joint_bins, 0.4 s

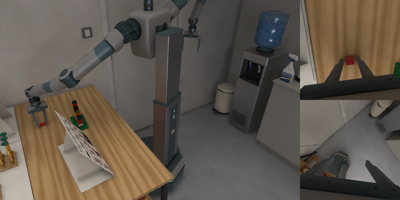R joints 35 145 -119 141 66 -18 73, -42 -537 326, 0 0 -100, -95 -31 0, 128. L joints 35 50 -43 45 -114 68 -31, 549 654 18, 0 0 -100, -30 -95 0, 54. Torso joints 931. Base. Camera -821 1315 1030, 46 -71 -53, -84 -55 0

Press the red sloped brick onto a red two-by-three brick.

128 128 128 128 128 128 128 255 128 128 128 128 128 129 128 41 128 128 128 128
